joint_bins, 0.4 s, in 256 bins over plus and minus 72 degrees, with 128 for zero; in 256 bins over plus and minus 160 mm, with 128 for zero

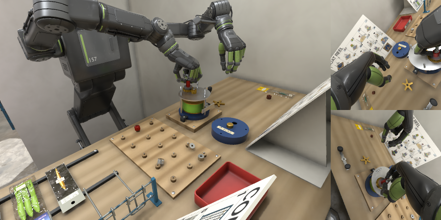R joints 112 -1 -108 91 -103 53 -113, 460 157 132, 0 0 -100, 82 57 0, 4, tips 18 33 106, 18 58 108, 6 45 65, -10 41 57, -22 41 52. L joints 77 61 -59 98 79 -74 10, 535 291 172, 0 1 -100, -91 42 1, 20, tips 15 -29 124, 24 -64 125, 6 -64 125, -10 -40 66, -21 -39 60. Torso joints 358. Base. Camera 920 -343 408, -67 55 -49, 66 75 -7

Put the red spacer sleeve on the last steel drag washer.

128 128 128 128 128 128 128 15 128 124 129 127 133 130 128 128 128 128 128 128 128 128 128 128 128 128 128 128 128 128 54 128 128 128 128 128 128 128 128 128 128 128 128 128 128 128 128 128 128 128
